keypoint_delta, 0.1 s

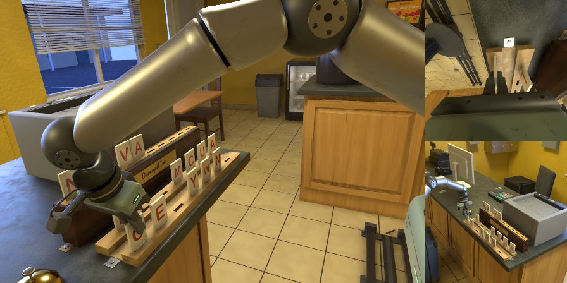R -170 339 462, 18 92 35, -89 0 45, 5. Base. Camera 405, -2 35 94, 100 7 0

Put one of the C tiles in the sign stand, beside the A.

R500497500496500502505500498 B500500500
